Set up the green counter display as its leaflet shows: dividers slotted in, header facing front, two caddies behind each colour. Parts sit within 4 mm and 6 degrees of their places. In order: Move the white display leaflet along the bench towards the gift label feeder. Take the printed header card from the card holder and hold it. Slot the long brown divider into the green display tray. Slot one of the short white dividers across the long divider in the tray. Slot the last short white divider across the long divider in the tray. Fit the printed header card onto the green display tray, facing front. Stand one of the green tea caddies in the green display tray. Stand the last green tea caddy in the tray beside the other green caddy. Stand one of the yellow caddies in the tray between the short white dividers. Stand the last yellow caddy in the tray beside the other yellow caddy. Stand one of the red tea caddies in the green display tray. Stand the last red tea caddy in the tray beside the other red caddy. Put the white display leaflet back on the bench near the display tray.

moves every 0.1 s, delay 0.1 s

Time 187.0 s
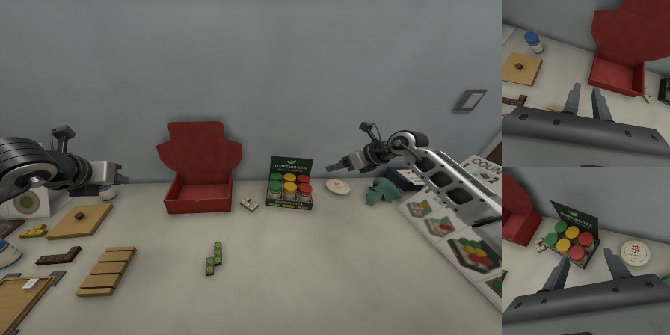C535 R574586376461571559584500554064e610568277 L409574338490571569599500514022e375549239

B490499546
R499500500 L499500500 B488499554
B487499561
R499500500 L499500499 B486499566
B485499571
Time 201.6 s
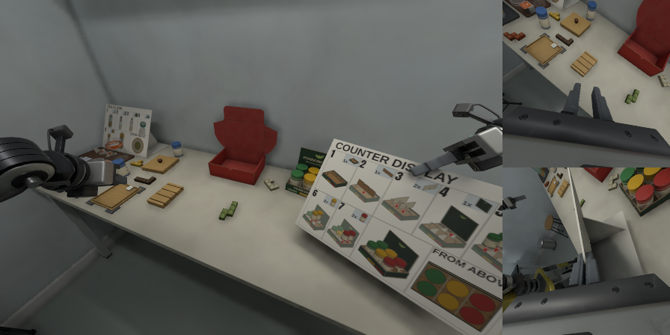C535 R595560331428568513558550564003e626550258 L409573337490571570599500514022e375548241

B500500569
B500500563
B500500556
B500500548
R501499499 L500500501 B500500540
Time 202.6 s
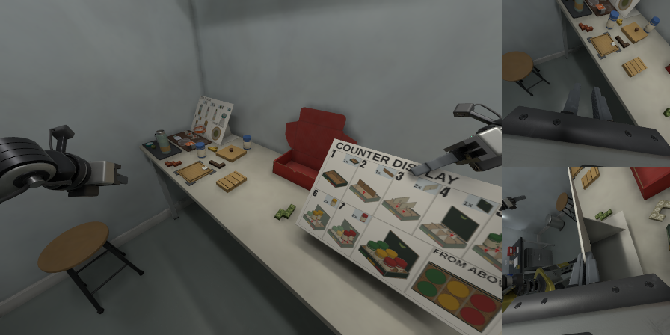C535 R596560330428568513559550563003e626550257 L409573338490571570599500514022e375549241

hold
R500499500
hold
hold
R500502499
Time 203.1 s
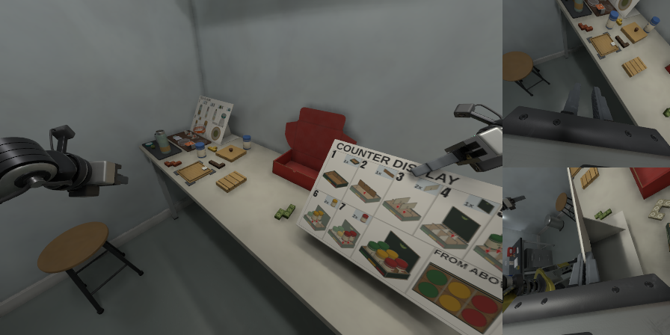C535 R596560330428568513559550563003e626550257 L409574338490571570599500514022e375549241

R501506499
R501511499
R501515498
R501519497
R501522498
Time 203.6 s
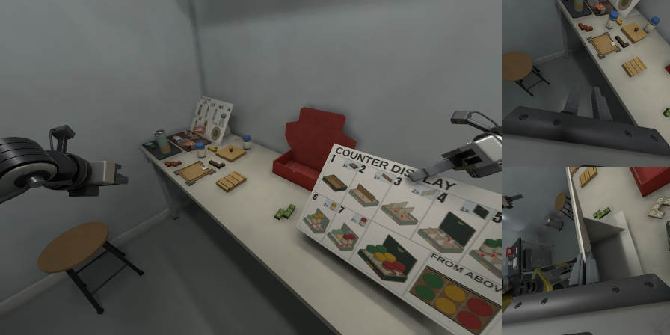C535 R596565330428568513559550563003e626552256 L409573338490571570599500514022e375549241

R501522498499501500500
R501520498
R501516499
R500513500
R500509500
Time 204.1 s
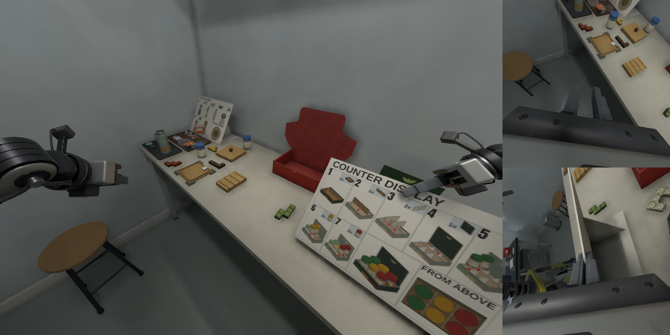C535 R597577329429569514560550563003e624559253 L409573338490571570599500514022e375549241

R500506499500500501500
R500503499
R500502500500500500537
hold
hold
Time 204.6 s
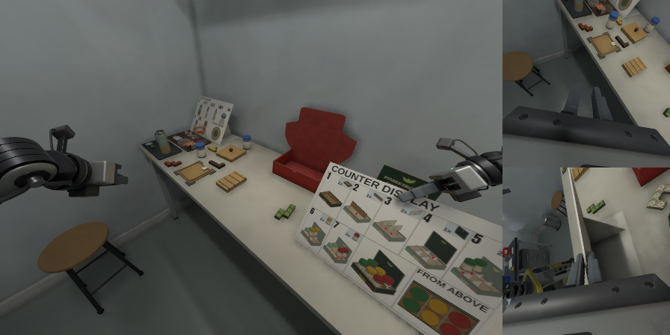C535 R597580329428568514560550563024e624560253 L409573338490571570599500514022e375549241

hold
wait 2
R501496501501500501500
R504491503502501501500
R507484506503504502500
R510478509505507502500
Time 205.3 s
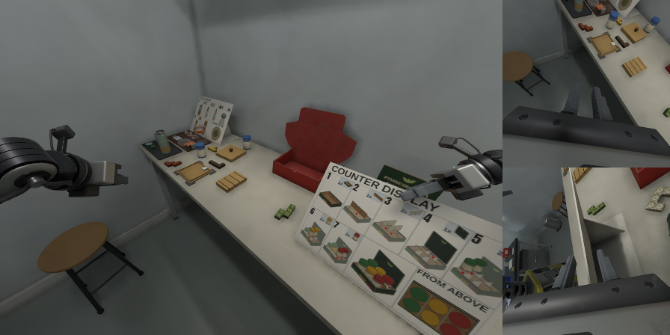C535 R598577330428567516560549563040e624559253 L409574338490571570599500514022e375549241

R512476510507509501500
R511476510508512500500
R507476505509513500500
R503476497508514499540
R496477485508514497500
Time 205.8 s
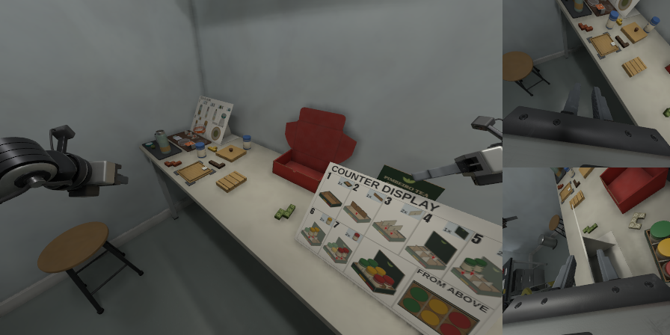C535 R603565334432563537570542557040e624560250 L409574338490571570599500514022e375549241

R489478474508514496500
R485479466507513496500
R483480464506513496500
R483481465506512495500
R484483468505510496500
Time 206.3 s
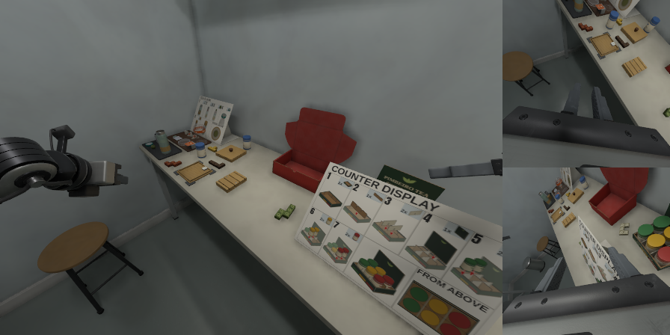C535 R597552318452559565588528539080e618577238 L409574338490571569599500514022e375549241

R488488476504507497500
R492492485502504498500
R496496493501502500500
R498499498500500500500
hold
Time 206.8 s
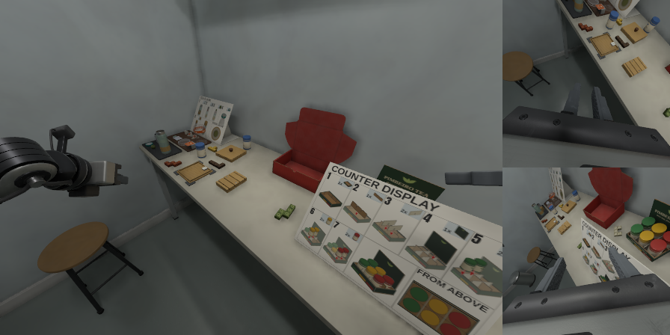C535 R592547309462557573592523531080e616580236 L409574338490571570599500514022e375549241

hold
hold
hold
hold
hold
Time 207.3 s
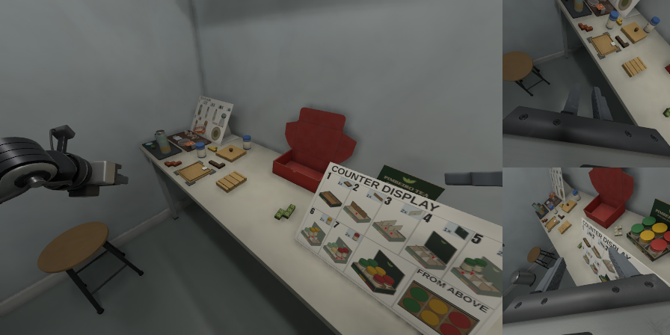C535 R592547309461557572592523531080e616579236 L409573338490571570599500514022e375549241

hold
hold
hold
hold
hold
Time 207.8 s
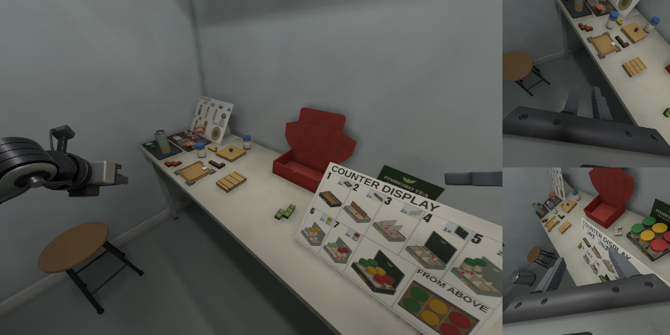C535 R592547309461557572592523531080e616579236 L409574338490571570599500514022e375549241

done
